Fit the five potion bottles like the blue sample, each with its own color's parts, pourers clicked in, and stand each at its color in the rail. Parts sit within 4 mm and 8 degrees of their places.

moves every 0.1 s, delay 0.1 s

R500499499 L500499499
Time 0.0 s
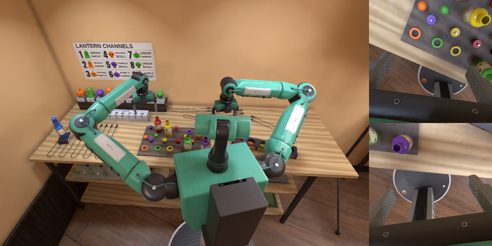C540 R554675460499600500598500519110e646634457 L443680487500600499598500520110e392639409

B500504500
B502513501
B503525501
B505537502
B506548503
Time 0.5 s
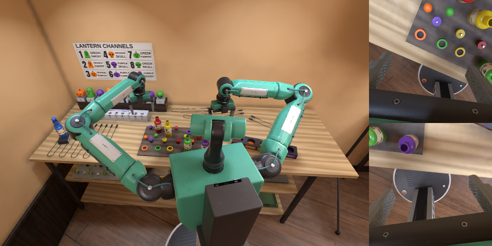C540 R547676459499600500598501519110e640634456 L436680486500600499598501520110e387639408

R497499498 L497500498 B507556503
B507560503
B507563503
B507563503
B507560503
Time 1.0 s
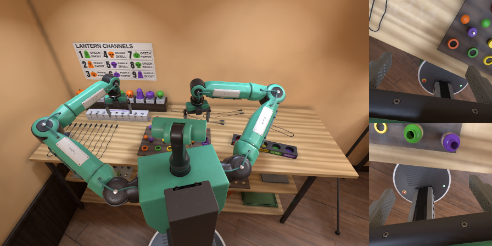C540 R513675457499600500598500521110e609634455 L402680482500600499598500521110e356639404

B507554504
B506546503
B504535502
B502524501
B501511501
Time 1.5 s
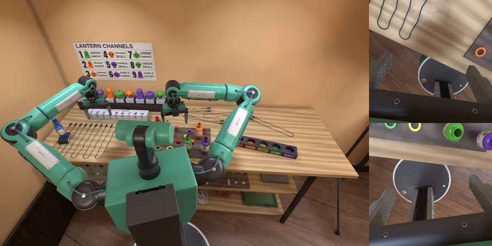C540 R486675454500600500598500522110e581635454 L374680479501600499598500522110e328639400

hold
R503500500
hold
hold
hold
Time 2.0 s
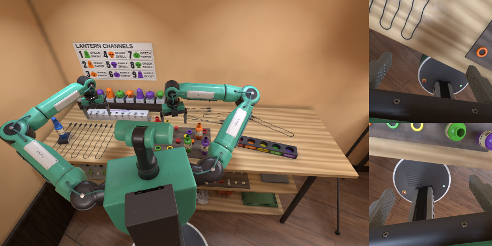C540 R486676454499600500598500522110e578635454 L374680479500600499598500522110e326639400

hold
hold
R513507502500501500460 L495499493500495500500
R525516505500502500460 L487499486500489500500
R535523508500505500460 L484499483500486500500
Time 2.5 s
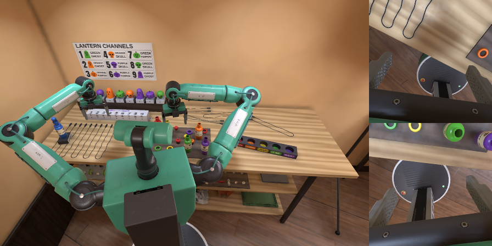C540 R489678455500600500598500521091e579636453 L372680477500600499596500527110e325639399

R541526510500508500463e538527482 L485499482500485500500
R545529511500509500500e539529477 L486499484500486500500
R545529511500510500500e538531475 L487499486500489500500
R544530511500510500500e534533474 L492499491500494500500
R543530511500510499500e532531472 L497499496500498500500
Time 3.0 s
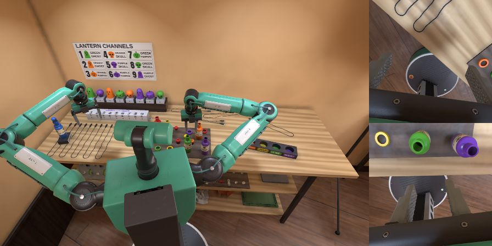C540 R512693461499600500600501505043e600651442 L364680469501600499587500549110e319641389

R542532511500509499500e528529471
R539532510501508499500e523525472
R529529507501506500500
R517523504500503500500
R508513501
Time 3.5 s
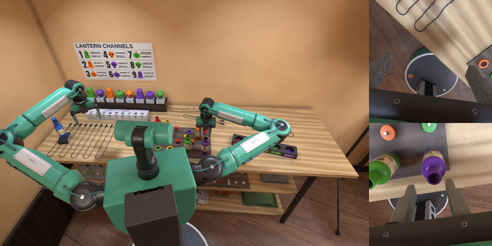C540 R532711466499600500600501491043e615668425 L364680469501600499587500550110e319641388

hold
hold
hold
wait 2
L500499498
R499498499
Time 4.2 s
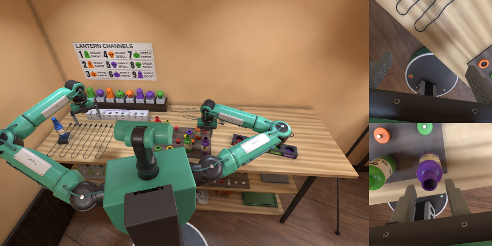C540 R532712467500600500600500491043e615668425 L363680469501600499587500550110e319641388

L500498498
hold
hold
hold
R500508499
R499517499
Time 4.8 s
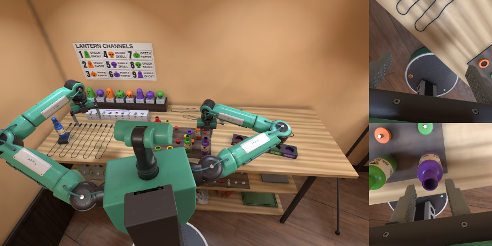C540 R532712467500600500600500491043e615668425 L363680469501600499587500550110e318641388

R499519498
R500517499
R500513499
R500508499
R500503499
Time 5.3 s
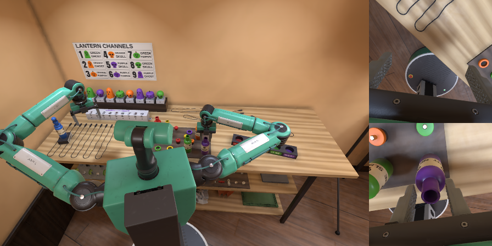C540 R532722467500600500600500491043e615671425 L363680469501600499587500550110e318641388

hold
hold
R500499499501500500460
R500500499501500500460
R500499499500500500467
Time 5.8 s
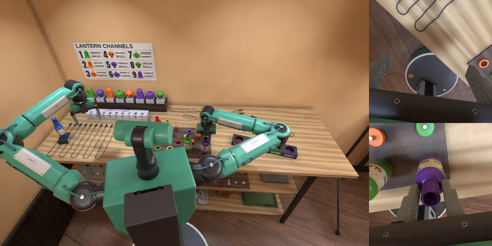C540 R532722467500600500600500491025e615671425 L363680469501600499587500550110e318641388

hold
hold
hold
R504488499
R510477499500501500500
R526474499500502500500
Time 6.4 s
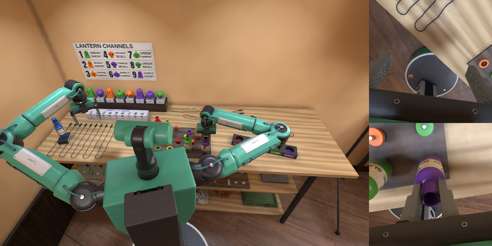C540 R533721467500600500600500491024e616671424 L363680469501600499587500550110e318641388

R542476498500504500500
R553481498500507500500
R559486499500510499500
R561490499500511499500
R561493499500512499500e507521463
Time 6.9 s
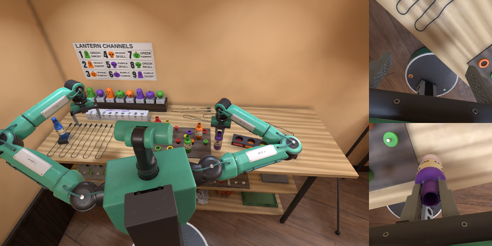C540 R555709466499600500598501480024e623678406 L364680468501600499587500550110e318641388

R561494499500512499500e506521467
R562495499500511499500e503518472
R562497499500511499500e503509472
R561497499500512499500e503498473
R562497498500512499500e502489476
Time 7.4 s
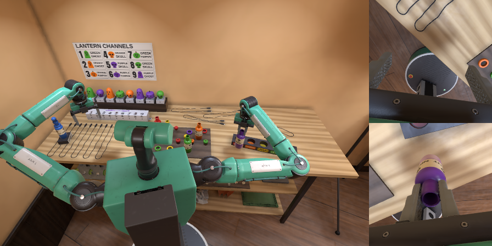C540 R589707465499600500592501460024e626687387 L364680469501600499587500550110e319641388

R562497499500512499500e502482478
R562498499500512499500e501478481 Le500500501
R561499499500512499500e500475486 Le500500500
R561499499501511499500e499475490
R562499499501511499500
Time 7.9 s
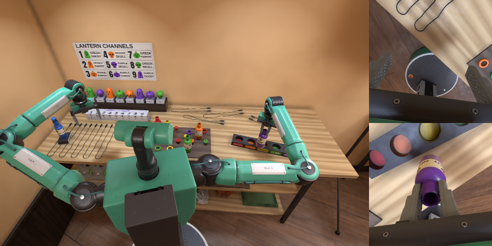C540 R622706464499600500581501441024e626678376 L364680469501600499587500550110e319641388

R562500499500512499500
R561502500500511499500
R559505500500509498500
R553507499500506498500e500503516
R540510499500503499500
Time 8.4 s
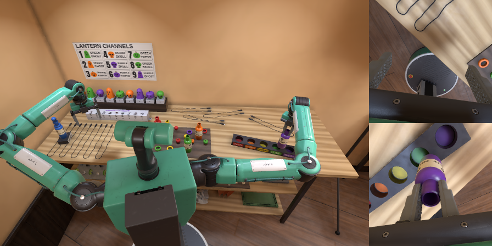C540 R659708464499600500566500425024e626674380 L364680469500600499587500550110e319641388

R526512500
R512508499500501499500
hold
hold
hold
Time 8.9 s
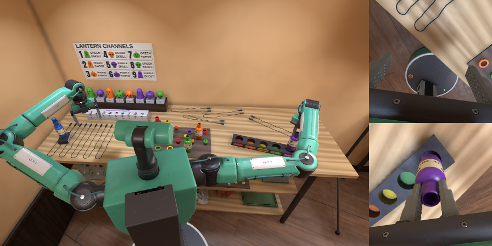C540 R668712463499600500565500424024e626674382 L364680469500600499587500550110e319641388

R500499500
hold
R500500499
R501502500
R501503500
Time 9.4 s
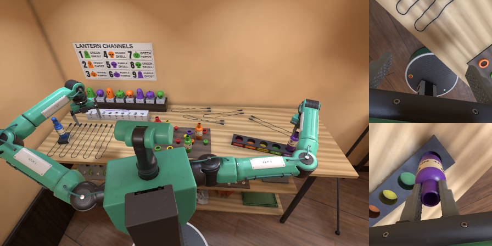C540 R668712464499600500565500424024e626674383 L364680469500600499587500550110e319641388

hold
hold
hold
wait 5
R499500498
R499502498
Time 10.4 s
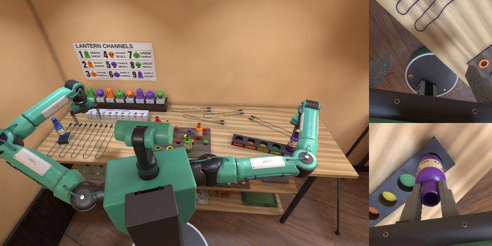C540 R669713464499600500565500424024e626674383 L364680469501600499587500550110e319641388

R499503499
R499503499
R499503499
R499503499
R499504499
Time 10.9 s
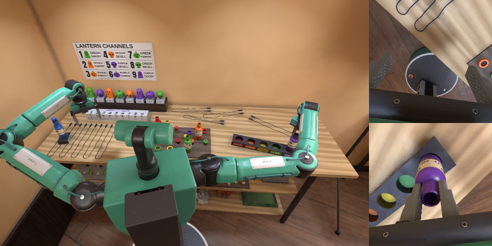C540 R669716464499600500565500424024e626674382 L364680469501600499587500550110e319641388

R500504498
R500503498
R499503499
R499503499
R499503499
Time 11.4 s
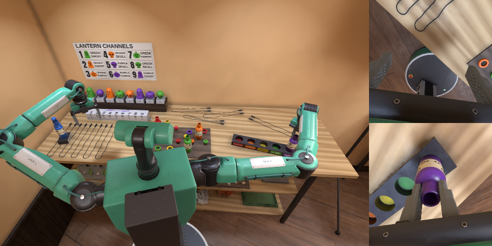C540 R669719464500600500565500424024e626674382 L364680469500600499587500550110e319641388

R499503499
R499503499
R500504498
R500504498
R499503499
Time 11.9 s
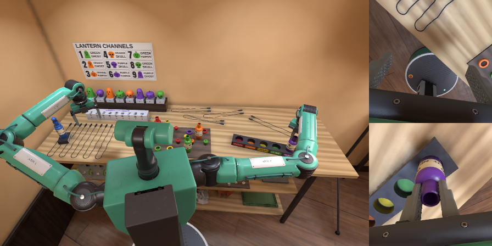C540 R669721464500600500565500424024e626674381 L364680469501600499587500550110e319641388

R499502499
hold
hold
hold
R500499499500500500500
hold
